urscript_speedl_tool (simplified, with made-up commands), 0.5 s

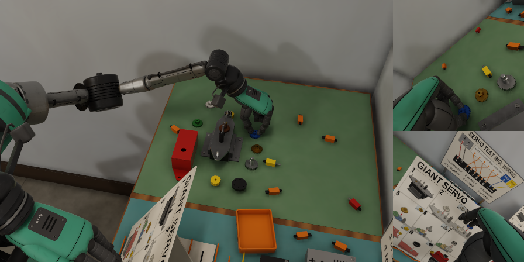R -179 592 300, 0 100 0, 98 0 -22, 96, tips 15 -12 123, 21 106 124, 4 106 125, -13 107 122, -28 104 102. L 152 827 790, 5 100 -1, -98 5 20, 2, tips 15 -33 124, 16 -56 126, 7 -44 66, -10 -42 59, -21 -41 53. Base. Camera 1645, -1 72 69, 100 1 0

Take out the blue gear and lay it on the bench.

right: speedl(in_tool([0.000, 0.000, 0.000, 0.00, 0.00, 0.00]), a=5)
right: rq_move(0)
right: set_thumb([0.000, 0.000, 0.000])
right: set_index([0.000, 0.000, 0.000])
right: set_middle([0.000, 0.000, 0.000])
right: set_ring([0.000, 0.000, 0.000])
right: set_little([0.000, 0.000, 0.000])
left: speedl(in_tool([0.000, 0.000, 0.000, 0.00, 0.00, 0.00]), a=5)
left: rq_move(237)
left: set_thumb([-0.002, 0.017, 0.002])
left: set_index([-0.004, -0.018, 0.003])
left: set_middle([0.000, 0.000, -0.003])
left: set_ring([0.000, -0.002, -0.005])
left: set_little([-0.001, -0.002, -0.004])
set_base([0.000, 0.000, 0.000])
